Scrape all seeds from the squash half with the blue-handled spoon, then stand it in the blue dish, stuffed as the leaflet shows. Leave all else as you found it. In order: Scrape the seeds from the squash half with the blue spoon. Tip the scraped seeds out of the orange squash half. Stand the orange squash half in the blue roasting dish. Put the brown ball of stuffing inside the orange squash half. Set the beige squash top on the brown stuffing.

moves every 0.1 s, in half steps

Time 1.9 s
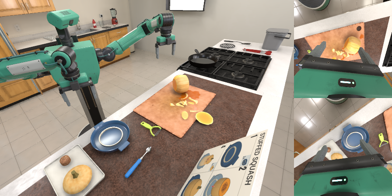C536 R415596390499600500591501541110e322552385 L525584487500600500591500542110e497551574

R496498501 L496498501
B501503503
B503511512
B505523524
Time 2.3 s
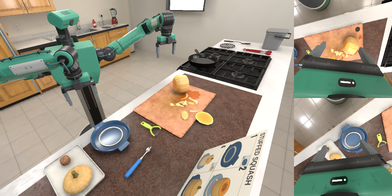C536 R419596391500600500590500543110e325552385 L527583491500600500590500544110e499551576

B507534537
B509544547
R506498507 B510553557
B511560564
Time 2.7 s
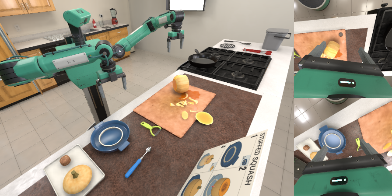C536 R457596408499600500583500556110e360552388 L550584522500600500583500556110e507551599

B511564569
B512567572
B512567573
B511565571
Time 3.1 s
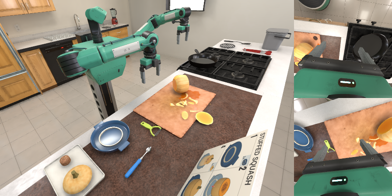C536 R505596441499600500570501572110e413552400 L572585572500600500569501572110e514551637

B510561566
B510556560
B510548551
B508538541
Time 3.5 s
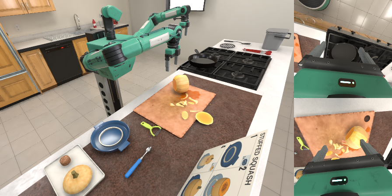C536 R537596474499600499557501582110e455552419 L582584614500600499557501582110e513551671

B506527529
L493494496 B503515517
hold
hold
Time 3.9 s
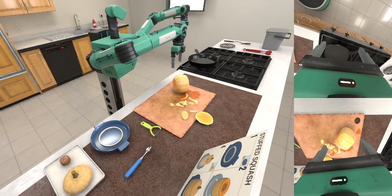C536 R544596482499600499553501585110e468552427 L582584624500600500553500585110e512550681

hold
hold
hold
hold
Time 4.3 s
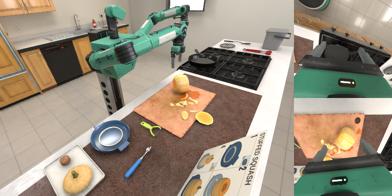C536 R544596482499600499553501585110e469552427 L583584624500600500553500585110e512551681

hold
hold
hold
hold
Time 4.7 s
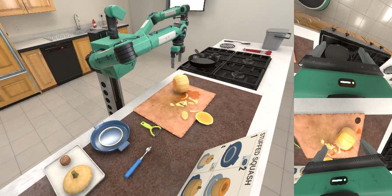C536 R544596482499600500554501584110e468552427 L582584624500600500553500585110e512551681

hold
R496490501e502494501 L496490501e503490497
R496476499e502478501 L496474499e503476497
R496458499e503464503 L496456499e503460497
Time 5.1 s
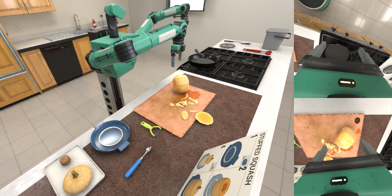C536 R544593482499600499553501584110e468550427 L583581624500600500553500585110e512549681

R496446499e503456503 L496446499e503450495
R498444499e503454505 L496446499e503448495
R498452499e503456503 L496452499e503452497
R498456499e505458503 L496454501e503456497
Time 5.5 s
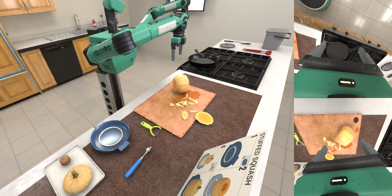C536 R544582482499600500553501585110e468541428 L583570624500600500553500585110e512539681

R496456499e504460501 L498456500e503456497
R496460499e504462501 L496460499e504458499
R496474499e504468501 L496472499e504468501
hold
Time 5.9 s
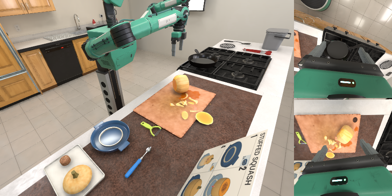C536 R544575482499600499553501584110e468532427 L582564624500600500553500585110e512531681

hold
R498498500
hold
hold
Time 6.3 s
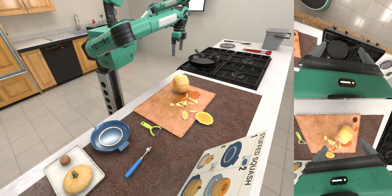C536 R544576482499600500553501584110e468532427 L583564624500600500553500585110e512530681

L496496499500500498500
L506504490494500493500
L524514473482500486500
L544520454471500474500
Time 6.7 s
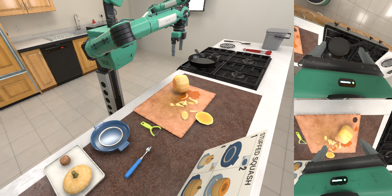C536 R544575482499600500553501584110e468532427 L586566620507599492553504585110e513534682

L557518439463498468500
L553510431461498468500
L540500439467500473500e527574502
L523496459479500482500e518550500
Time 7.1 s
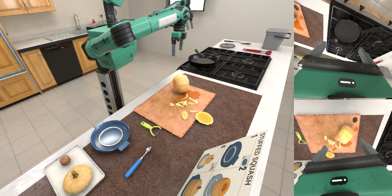C536 R544576482499600499553501584110e468532427 L597568608526591468554513583110e518549684

L508496482490500492500
hold
L494496499
hold
hold
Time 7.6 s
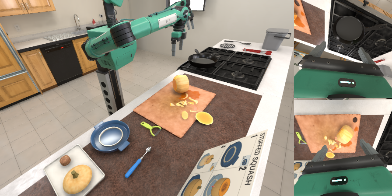C536 R544575482499600500553501584110e468532427 L598567606528590466555514583110e519552684

L496498501
L494498501
L490496502
hold
hold
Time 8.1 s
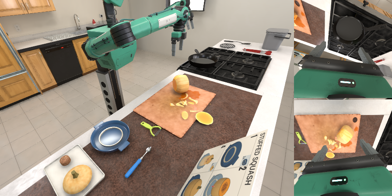C536 R544575482499600500553501584110e468532427 L597567606528590466555514583110e519553684

hold
R478510460500490498496
R460524421499478496492
R450530399499472496500
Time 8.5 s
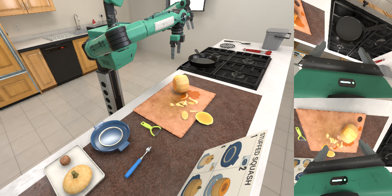C536 R539579472501600499545500589102e463535421 L597567607528590466555514583110e519553684

R451530401499472496496e434526440
R452528407497474495500
R453528409497474495496
R452528407499472496500
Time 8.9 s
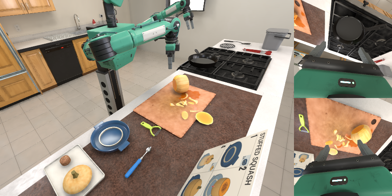C536 R530585452505600498526500596094e448540408 L597567607528590466555514583110e519553684

R454528404499472496496e425530457
R454530404499474496500e427528462
R452528405499474496496e426528467
R452528405499472496500e427532471
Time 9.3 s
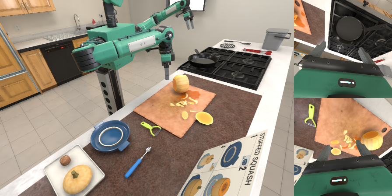C536 R521591432508600499507500600086e431547400 L597567606528590466555514583110e519553684

R454528406499472494496e426532475
R454530406499474494500e427532479
R452528407499474496496e432528484
R452528407499472496500e435528487
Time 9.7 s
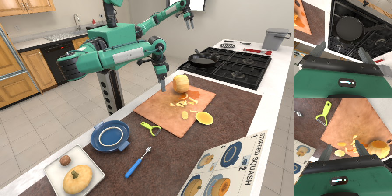C536 R512598412511599501487500599078e416553395 L597567606528590466555514583110e519553684

R452528407501472496496e436522491
R452530405501474496500
R454528406501474494496
R454528406501474494500
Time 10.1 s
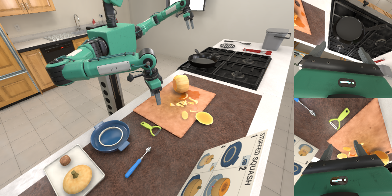C536 R503604393514599505468500595070e403558393 L597567606528590466555514583110e519553684

R452528407501472496496
R452528407501472496500
R452530407499474496496e475512500
R455530408499474496500e482508502
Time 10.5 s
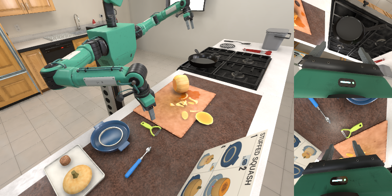C536 R494610373516598509450500587062e395562393 L597567606528590466555514583110e519553684

R453528409501472496496e492508500
R452528407501472496500e498512500
R452526407501474496496
R453530409501474498500
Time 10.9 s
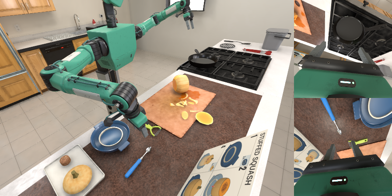C536 R484616353516598514434500575054e394564393 L597567606528590466555514583110e519553684

R453532411501472498496
R459542417501472498500
R463556427501474498500
R476570446501484498500
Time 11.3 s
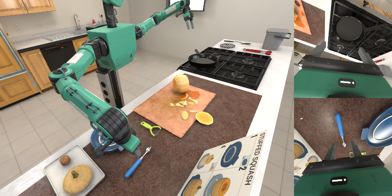C536 R476627337515597520421500561050e401568393 L597567606528590466555514583110e519553684

R485572465501494498500e544526502
R494546483
R497516495
R499500502
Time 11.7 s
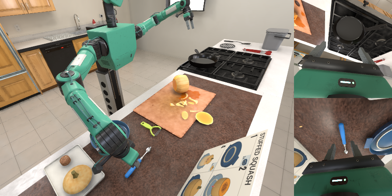C536 R475635333516597521420500560050e407572393 L597567606528590466555514583110e519553684

hold
hold
L498502500
L498510500498500500500
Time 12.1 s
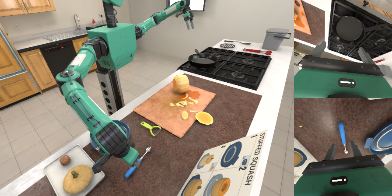C536 R475635333515597521420500560050e406572393 L597567606528590466555514583110e519553684

L500518500497500503500
L503530495494500508500
L506540490492502510500e520534491
L506550482490502511500e528554489
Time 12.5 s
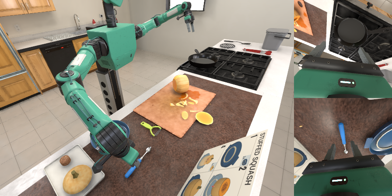C536 R475635333516597521420500560050e406572393 L599574604523590462554521581110e521558683

L505558472489504513500e529566483
L505566460487506515500e537570476
L503570446487508515500e543574467
L501572428490510517500e551580455
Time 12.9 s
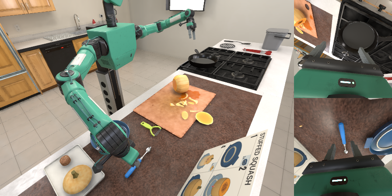C536 R476635334515597521420500560050e406572393 L600588594511588453555534576110e528570679

L498570408490512517500e558578442
L494568390492516516500e561570431
L483564374494520516500e566564418
L476554360496524516500e569556405
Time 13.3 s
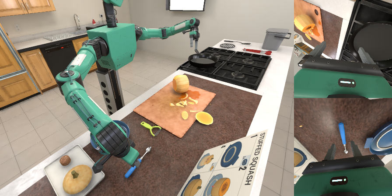C536 R476635334515597521420500560050e406572393 L598602570494585448559545567110e540585666

L467544350497528513500e570544392
L457536342500530508500e568528384
L448526340503530505500e564514377
L438516342507532502500e561500370
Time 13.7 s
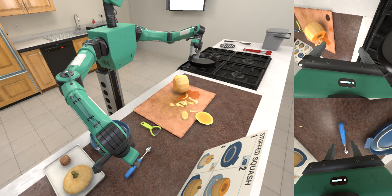C536 R476635333515597521420500560050e406572393 L589609537477585453569548554110e554591642

L431508346510532498500e555486365
L427504355513532493500e547472365
L426498366516532490500e537460367
L425494380518530487500e528450370
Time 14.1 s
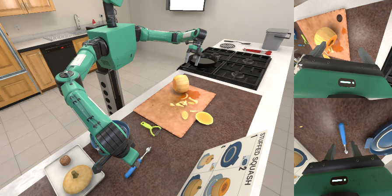C536 R475635333515597521420500560050e406572393 L575610507472591468583539540110e564586615

L427494394517528484500e518444374
L432492410516526482500e509440387
L438492425518522479500e501440395
L445492437517520477500e495442402
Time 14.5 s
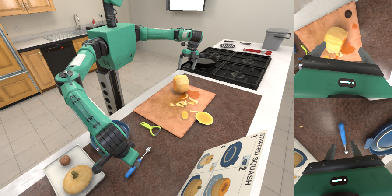C536 R475635333516597521420500560050e406572393 L561609488481597485593522529110e567573591

L454492447515518478500e491444412
L463494458514514480500e486444427
L469492466510512483500e485448438
L478494477509510485500e486464450
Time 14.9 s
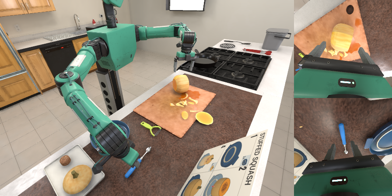C536 R475635333515597521420500560050e406572393 L554609479494600496598507520110e565561576

L484494483507508488500e487474456
L489496488506504490500e489482466
L493498496502502493500e492488477
hold
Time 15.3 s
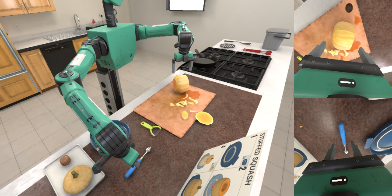C536 R475636333516597521420500560050e406571393 L552608477500600500598500518110e563557570

hold
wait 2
L499498502
hold
hold
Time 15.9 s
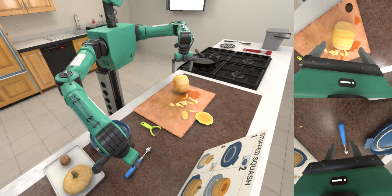C536 R475635333516597521420500560050e406572393 L552608477500600500598500518110e563556570

L501498506
hold
L501498504
hold
hold
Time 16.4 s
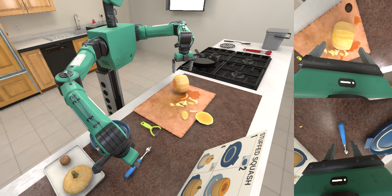C536 R475635333516597521420500560050e406572393 L552608477500600500598500518110e563557570

R505516511500502500493 L497516503
R509534520500502500488 L495532505
R512544524500502500500 L495542505500502500500
R511542520500502498500 L497538503
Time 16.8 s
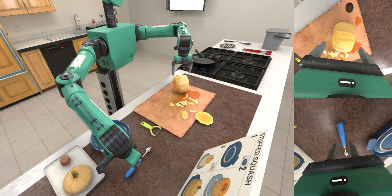C536 R477642336516597521421500561038e405574393 L552614477500600500599500517110e563560570

R509540518 L497540503
R505536513 L499540502
R504524509 L499540502500500500500
R502514508 L499538504
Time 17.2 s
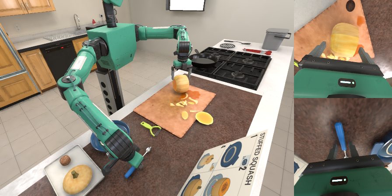C536 R479650338516596521421500562038e405578394 L551622477500600500599500517110e563565570

L501522504e498510492
Le498502492
L499498502
R499498504500500500462 L499500502500500500460
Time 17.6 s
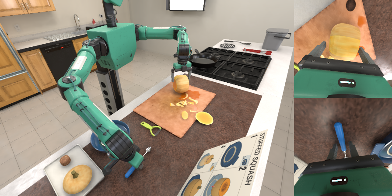C536 R479650338516596521421500562038e405578394 L551625477500600500599500517110e563566570

L499498502500500500460
R500498502 L499498502500500500465
R500498502
hold
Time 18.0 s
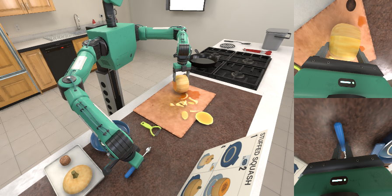C536 R479650338516596521421500562015e406578394 L551625477500600500599500517085e563566570

hold
R511456520 L500484502
R526418537 L500472502500504500500
R540404554498496499500e489462497 L499472504498530500500
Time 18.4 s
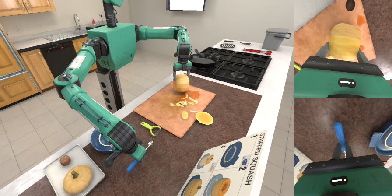C536 R483640343516597520421501562015e403575393 L552623477500600501599500514085e563565570

R552422568500490498500e506470499 L498482507498556500500e501494496
R562450577500486498500e520484499 L499484504500570500500e501496494
R574474583499484496500e531494501 L500484500500574500500e498496490
R577492586499484496500e537502501 L498492500500574500500e499498496
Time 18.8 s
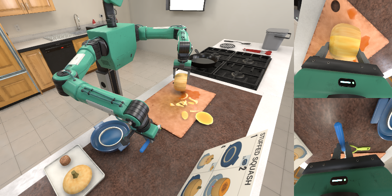C536 R496632358516597520416503553015e404570393 L552622477500600501593501463085e563564570

R577496588499482496500e544504502 L499494502498572500500e501498496
R575496589499482494500e550504502 L499492504498572500500
R577494588499482494500e553504506 L499490504500574500500
R575496589499482494500e557504507 L497492505500574500500
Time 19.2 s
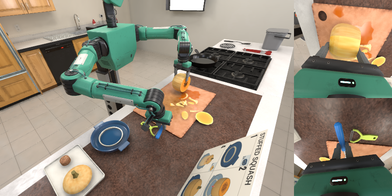C536 R512631376517596522409506542015e412570394 L552622477500600501561501421085e563564570

R577496586499482494500 L497492503498574500500
R577496586499482496500 L499494502498572500500
R577496588499482496500 L499492502498572500500
R575498589497482495500e572504517 L499492502500574500500e499498494
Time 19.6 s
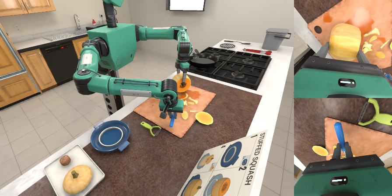C536 R528631394517596523405509530015e424572396 L552622477499600500513500401085e563565570

R571498590497484495500e571500520 L499494504500570498500e499498494
R564496591499484494500e567504521 L499500502498544499500
R554502594499486496500e563508522 L499506504498516500500
R542504597499488496500e550506519 L499508504
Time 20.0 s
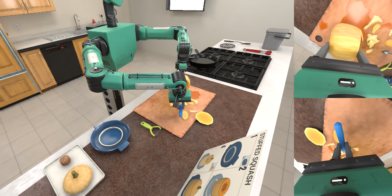C536 R541632412517596524403513519015e436572399 L552624477500600500486500401085e563566570

R530506598499490496500 L499508502
R519506594500492498500 L497504503
R513506585500494498500
R506504556
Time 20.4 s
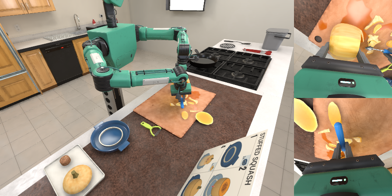C536 R545634430517596524402514514015e443573402 L552625477500600500487500401085e563567570

hold
hold
hold
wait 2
R497494505
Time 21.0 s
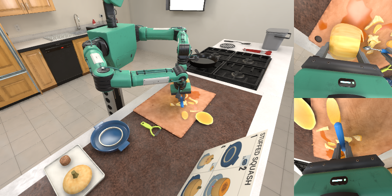C536 R545634431517596524402514514015e443573402 L552625477500600500487500401085e563567570

hold
hold
hold
R517498512501498485500 L509494502501502512500
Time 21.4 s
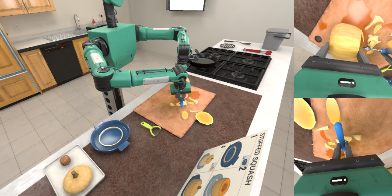C536 R545634431517596524402514514015e443573402 L552625477500600500487500401085e563567570

R534498522501498471500 L518494500504502526500e496514493
R535500524499498463500 L527496500504500532500e497518486
R526498522496500460500e475520492 L524498498503500530500e496518483
R521500536494500460500 L525498500503500528500e493524479
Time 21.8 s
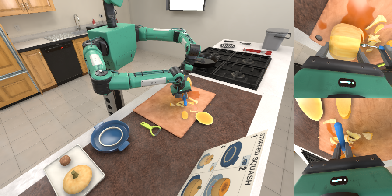C536 R552634436539589524408537513015e439577401 L556625476478598503486500401085e563571568

R525492552494500460500 L522500499505500528500e489518472
R527500559495500462500 L523500501503500528500
R527496553495500464500 L523500501503500528500
R507500535496500474500 L516498500503500520500
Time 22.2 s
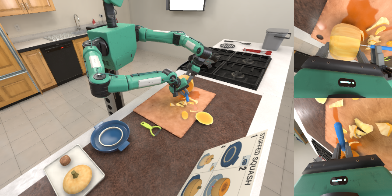C536 R558634446561576521421561511015e437580400 L562626476458591506486500401085e561575564

R486506518499500486500
R493498506501498504500 L490496500498500492500
R508486498503498520500 L482494502495498481500
R493498504504500532500 L479492505496500474500
